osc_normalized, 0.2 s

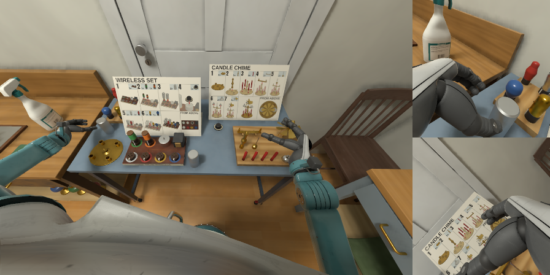R 492 -120 261, 61 79 -6, 79 -61 -6, 96, tips 15 -12 123, 21 106 124, 4 106 125. L 408 708 107, 80 -19 -57, -23 -97 0, 60, tips 15 -9 125, 21 -84 125, 4 -85 125. Base. Camera 122 21 627, 58 17 -80, 28 -96 0

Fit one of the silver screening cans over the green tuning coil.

[0.000, 0.000, 0.000, 0.000, 0.000, 0.000, -1.00, 0.000, 0.000, 0.000, 0.000, 0.000, 0.000, 0.000, 0.000, 0.000, 0.128, -0.038, -0.086, 0.000, 0.000, 0.000, -0.25, 0.000, 0.000, 0.000, 0.000, 0.000, 0.000, 0.000, 0.000, 0.000, 0.000, 0.000, 0.000]
